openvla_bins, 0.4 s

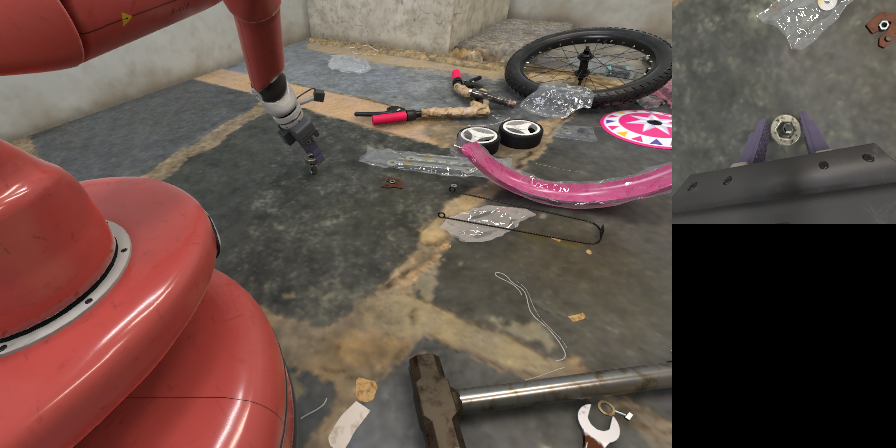R -57 -183 969, 40 54 74, 56 49 -66, 42. Camera 523, -8 -77 -63

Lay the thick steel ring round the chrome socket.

128 132 128 128 128 128 72
